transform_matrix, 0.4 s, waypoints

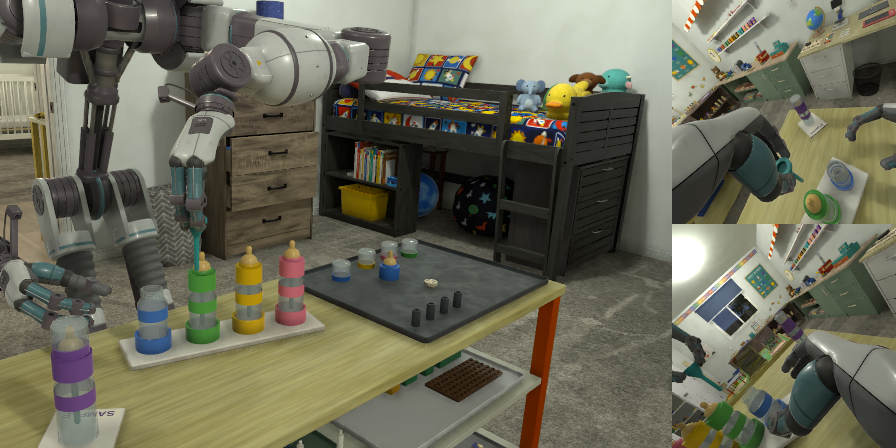R 506 -297 97, 64 73 -25, 75 -66 -1, 72, tips 22 12 153, 29 105 154, 6 104 154. L 622 -170 248, 0 0 -100, -67 74 0, 25, tips 22 -34 153, 30 -80 154, 6 -80 154. Base. Camera 1442 -705 509, -66 70 -27, 72 69 4
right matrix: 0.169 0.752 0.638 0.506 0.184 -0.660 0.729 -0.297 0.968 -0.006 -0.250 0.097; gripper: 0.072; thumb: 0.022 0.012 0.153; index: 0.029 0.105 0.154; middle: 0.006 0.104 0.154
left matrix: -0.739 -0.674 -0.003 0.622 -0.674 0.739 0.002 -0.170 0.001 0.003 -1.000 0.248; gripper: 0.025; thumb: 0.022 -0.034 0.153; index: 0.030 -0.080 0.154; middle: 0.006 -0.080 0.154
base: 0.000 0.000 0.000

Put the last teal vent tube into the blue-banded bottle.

right matrix: 0.169 0.752 0.637 0.505 0.185 -0.659 0.729 -0.297 0.968 -0.006 -0.250 0.097; thumb: 0.021 0.012 0.153; index: 0.029 0.104 0.154; middle: 0.006 0.105 0.154
left matrix: -0.762 -0.647 -0.005 0.572 -0.647 0.762 0.002 -0.223 0.002 0.005 -1.000 0.231; gripper: 0.010; thumb: 0.023 -0.049 0.149; index: 0.029 -0.070 0.152; middle: 0.006 -0.073 0.152
